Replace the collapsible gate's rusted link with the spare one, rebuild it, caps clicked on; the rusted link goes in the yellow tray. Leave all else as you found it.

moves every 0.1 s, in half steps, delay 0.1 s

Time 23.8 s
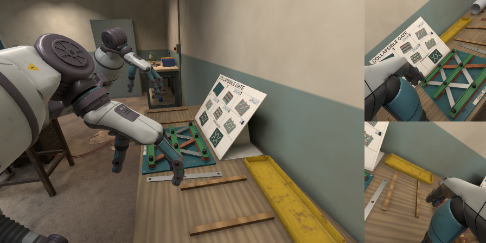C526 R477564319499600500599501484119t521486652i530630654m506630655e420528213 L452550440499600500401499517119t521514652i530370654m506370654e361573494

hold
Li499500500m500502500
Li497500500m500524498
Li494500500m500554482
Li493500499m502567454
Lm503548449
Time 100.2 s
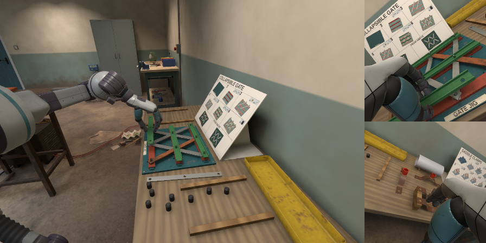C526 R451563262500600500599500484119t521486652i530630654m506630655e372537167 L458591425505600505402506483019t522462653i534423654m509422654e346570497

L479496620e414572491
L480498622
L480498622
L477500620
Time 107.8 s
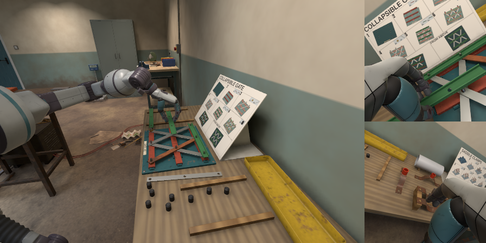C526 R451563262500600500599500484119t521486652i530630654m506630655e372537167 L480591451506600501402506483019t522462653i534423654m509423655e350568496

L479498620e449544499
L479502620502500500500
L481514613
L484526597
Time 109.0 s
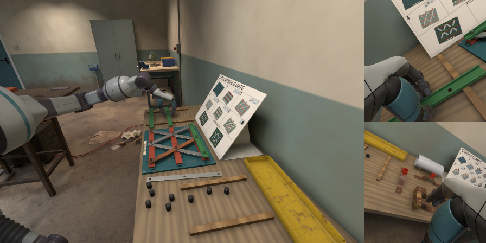C526 R451563262500600500599500484119t521486652i530630654m506630655e372537167 L474602489506600503402507484020t521463653i534423655m509423655e336582495

Lt502485496i498507498m499508497
L500506498t500500501i500501500m500501500
Lt500501500i500499500m500499500
hold
L500504500t500500499i500499500m500499500
L500498500i500499500
L500484500t500504500i500495500m500495500
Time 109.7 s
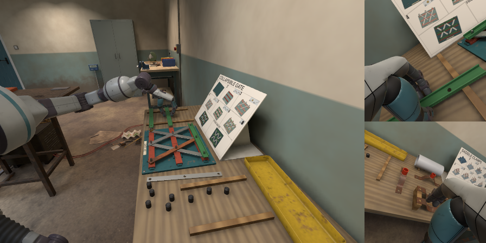C526 R451563262499600500599501484119t521486652i530630654m506630655e372537167 L474603489506600503402506484024t521465653i534421655m509421655e336582495

L501466496t500507500i500492499m500491499
L513452474i500494500
L527448448t500502500m500496500
L546462417e553446507
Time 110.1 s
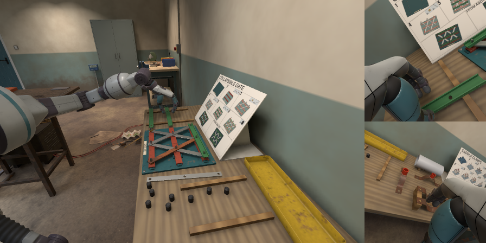C526 R451563262500600500599500484119t521486652i530630654m506630655e372537167 L477594484506600502402507483038t521471653i534414655m509413654e341577496

L557482394m500501500e565434506
L561496383498500500500m500501500e569428503
L561500381
L563498381i499500500
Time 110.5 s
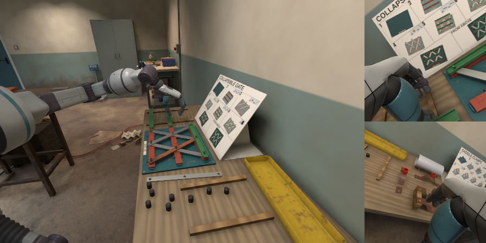C526 R451563262499600500599501484119t521486652i530630654m506630655e372537167 L490591459506600502402506483036t521470653i534414655m509414654e356562496

L563500381
L561500381
L561500383
L558500390498500498500e590428462
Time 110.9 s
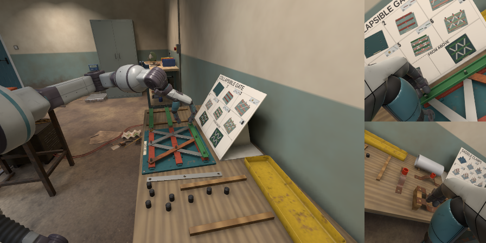C526 R451563262499600500599501484119t521486652i530630654m506630655e372537167 L503591434506600502402506483036t521470653i533414655m509414654e377543491

L554502400496500499500e583444459
L539508426
L522510455
L510508483
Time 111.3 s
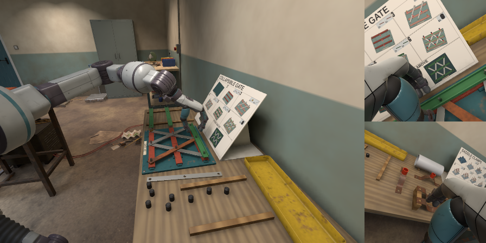C526 R452564262499600500599501484119t521486652i530630654m506630655e372537167 L512593417506600501402506483036t521470653i533414655m509414654e391534483

hold
hold
hold
L500518500i500502500m500501500
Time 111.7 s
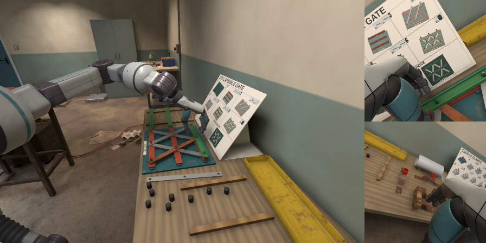C526 R451563262500600500599500484119t521486652i530630654m506630655e372537167 L513593417506600500402506483036t521470653i533414655m509414654e391534483

L500534500502500502500t500497500i500505500m500505500
L498528502
L500510500t500497501i500505500m500505500
Lt500497501i500505500m500505500
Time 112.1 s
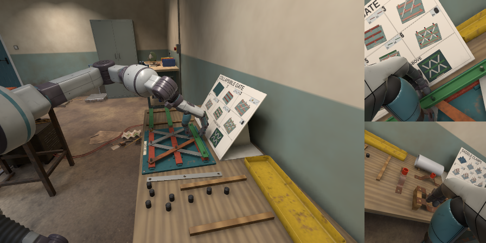C526 R451563262500600500599500484119t521486652i530630654m506630655e372537167 L512598417505600501402506483028t521468653i533419655m509419654e392534483

L500504500t500496500i500505500m500505500
Lt500495500i501500500m500505500
Lt500494500i500499500m500499500
Lt500495500
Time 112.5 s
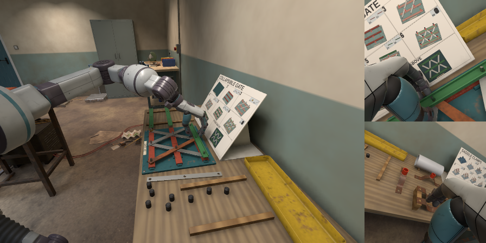C526 R451563262500600500599500484119t521486652i530630654m506630655e372537167 L512598417505600501402505483024t521465654i534420655m509421655e392534483

Lt501494498i499504499m500504498
Lt502484495i499511497m499512496
Lt503474491i498516495m499517494
L500502502498500498500t503470489i498516495m499517493
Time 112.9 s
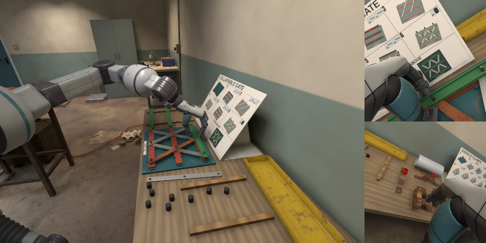C526 R451563262499600500599501484119t521486652i530630654m506630655e372537167 L512598417505600501402505483020t521462653i534422654m509423654e392534483

L500500502496500499500
L498498502496500499500
L500496502496500499500
L500492500
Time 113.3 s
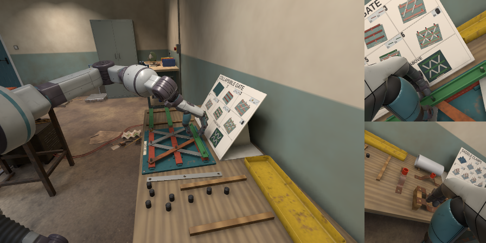C526 R451563262499600500599501484119t521486652i530630654m506630655e372537167 L512598417506600498402506483019t521462653i534423655m510423654e391535484

L500486500
L500482500
L500480500
L500478500
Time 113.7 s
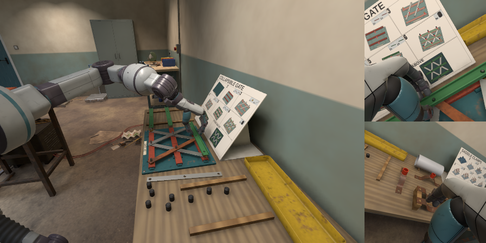C526 R451563262499600500599501484119t521486652i530630654m506630655e372537167 L512595417506600498402506483019t521462653i534423655m510423654e391534484

L500476500
hold
hold
L498498500
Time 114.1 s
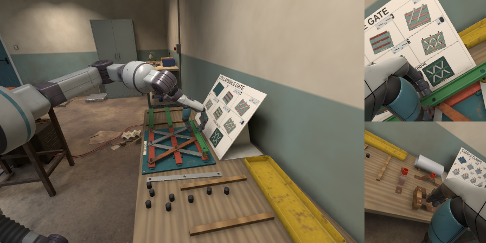C526 R451563262499600500599501484119t521486652i530630654m506630655e372537167 L512592417506600498402506483019t521462653i534423655m510423654e390534484

hold
hold
hold
L498496516
L495496539
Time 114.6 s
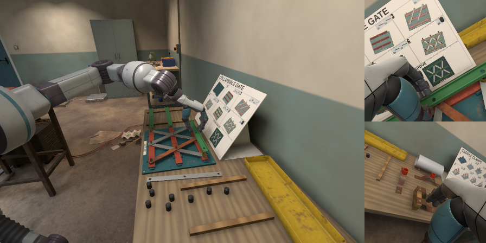C526 R451563262499600500599501484119t521486652i530630654m506630655e372537167 L512591418506600498402506483019t521462653i534423655m510423654e390534484

L489496570
L482498595
L480498611
L479498620
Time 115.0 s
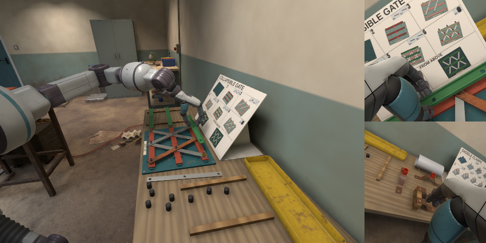C526 R451563262500600500599500484119t521486652i530630654m506630655e372537167 L509591437506600498402506483019t521462653i534423655m510423654e378542490

L482498621
L482500621
L480498622
L479498620
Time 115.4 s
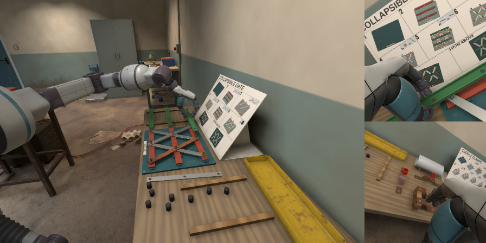C526 R451563262500600500599501484119t521486652i530630654m506630655e372537167 L505591464506600498402506483019t521462653i534423655m510423654e366553494

L479498620502502500500
L481500619e469524508
L483512613
L485526599
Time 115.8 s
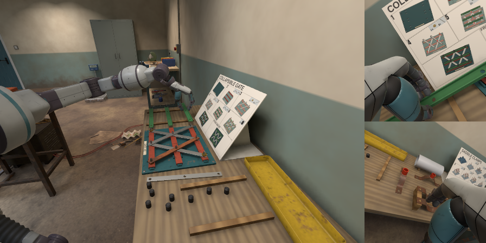C526 R451563262500600500599500484119t521486652i530630654m506630655e372537167 L500592490506600498401506484019t521462653i534423655m510423654e359559496

L490538564
L496546529
L499538508
L500522500
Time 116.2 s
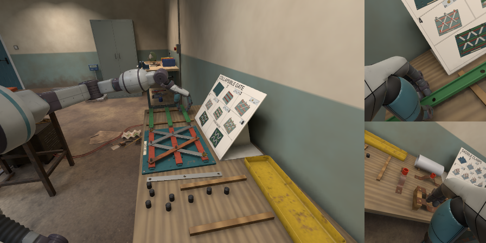C526 R451563262499600500599501484119t521486652i530630654m506630655e372537167 L499601499506600498401506484019t521462653i534423655m510423654e357562496

hold
hold
L500500500
L500500500
Lt502477492i498511496m499512495
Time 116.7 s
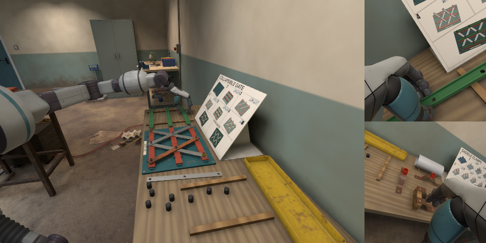C526 R451563262499600500599501484119t521486652i530630654m506630655e372537167 L499602499506600498401506484020t521463653i533423655m510423654e356562496

Lt501492498i499504499m500504499
Lt500501500i500499500m500499500
hold
Li500499500
Lt500501500m500499500
L500496500t500502500i500498500m500498500
L500482500t500502500i500497500m500497500
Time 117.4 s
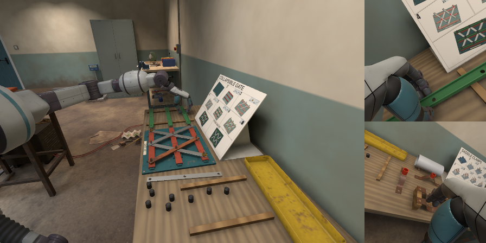C526 R451563262499600500599501484119t521486652i530630654m506630655e372537167 L499602499506600498401506484025t521465653i534420655m510420655e356563496

L499466496i500498500
L499456474
L499452450502502500500
L501464427504518499500
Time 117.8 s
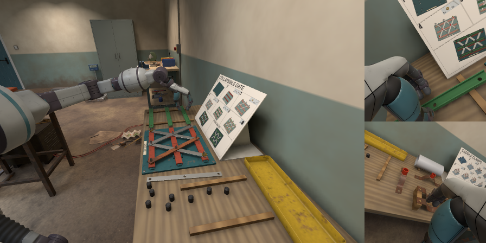C526 R451563262499600500599501484119t521486652i530630654m506630655e372537167 L499593493507600499401506485028t521466653i534418655m510418655e357562496

L500484411506536499500m499500500
L500496393506542499500
L498500377504540499500
L499500369504540499500
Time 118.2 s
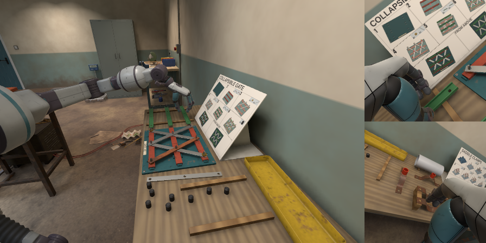C526 R451563262499600500599501484119t521486652i530630654m506630655e372537167 L499591471508600501401507513028t521466653i534418655m509418655e360560496

L499502367504540499500
L499502367504540497500
L499502367504540497500
L499502367504540499500t500499500
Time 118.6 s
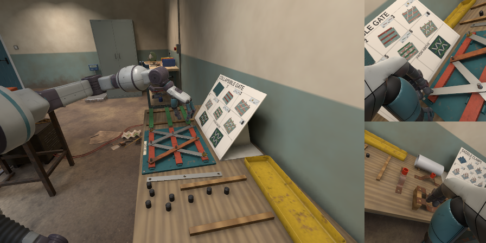C526 R451563262499600500599501484119t521486652i530630654m506630655e372537167 L499591442510599504409507541028t521466653i534418655m509418655e366552494

L499502367504540499500e553456485
L499502369502540498500e558460480
L500504375502538498500e559458476
L498504393502536500500e553460477
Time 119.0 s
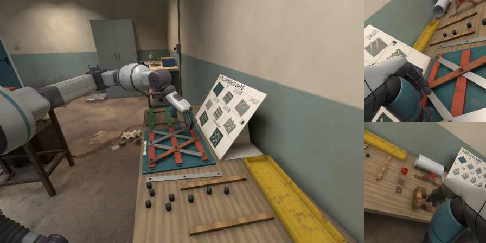C526 R451563262500600500599500484119t521486652i530630654m506630655e372537167 L499591414512599504425506566027t521465653i534418655m509418655e378542490

L497510414502530500500
L500518439500518498500
L501522464
L502516484498502500500
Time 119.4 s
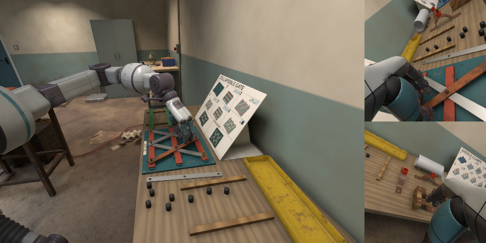C526 R451563262499600500599501484119t521486652i530630654m506630655e372537167 L499595400513599504435505576027t521465653i534418655m509418655e386538486

hold
hold
hold
L498518498500498500500t500497500i500504500m500504500
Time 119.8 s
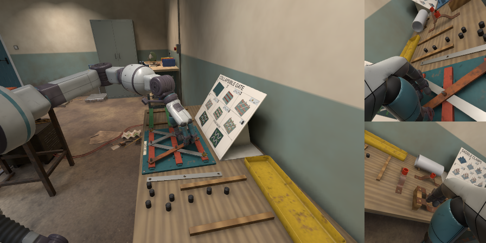C526 R451563262499600500599500484119t521486652i530630654m506630655e372537167 L499595399513599503436506576027t521465653i534418655m509418655e386538486

L496534499t500496500i500506500m500506500
L498528500t500496500i500506500
L500512502t500496500i500506500m500506500
Lt500501500i500500499m500506500
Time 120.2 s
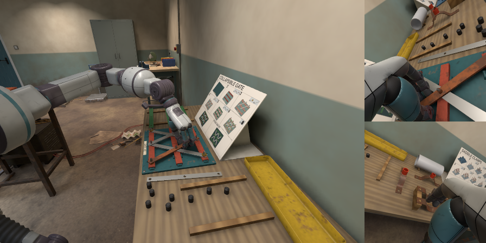C526 R451563262499600500599501484119t521486652i530630654m506630655e372537167 L498600399513599504435506576018t522462653i534424655m509424655e386538486

Lt500495499i500504499m500503499
Lt502483495i499509497m500507496
Lt503472490i498514495m499512493
Lt503470488i497515494m499514493
Lt503470489i497516494m499515493
L500498500497500504500t503473490i498515495m499513494
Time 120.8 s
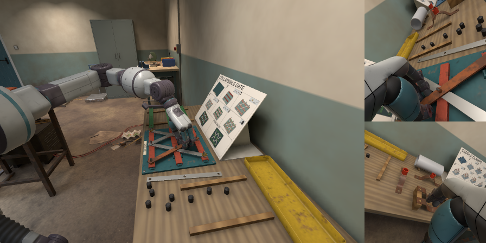C526 R451563262499600500599501484119t521486652i530630654m506630655e372537167 L498600399513599504435506576014t521460653i533425654m509425654e386539486

L502498502491500509500t502480494i498512497m499510496
L503496504489500511500t502478493i498512496m499511495
L502494502491500511500t502479493
L502490500495500507500t503478492
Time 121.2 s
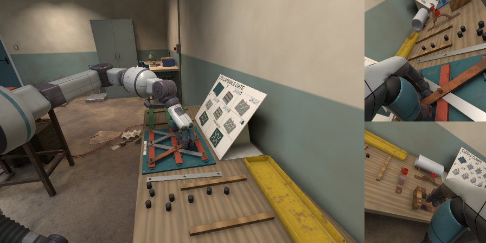C526 R451563262499600500599501484119t521486652i530630654m506630655e372537167 L498600399506600498435506576014t521460653i534425655m509425654e388538486

L500486500t503474491i498514495m499512495
L498484500t503475491i498513495m499511495
L498480500t502477493i498512496m499510496
L500474500t503475491i498514495m499512495
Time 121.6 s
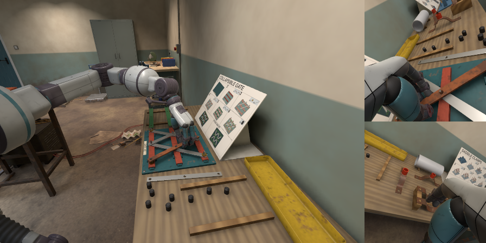C526 R451563262499600500599501484119t521486652i530630654m506630655e372537167 L498598399504600496435506575014t522460653i534426655m509426654e388538486

L500470500t503471489i497515494m499513494
L498480500t503472490i497515495
L500492500t502479493i498511496m499510496
L500498500t503476492i498513496m499511496
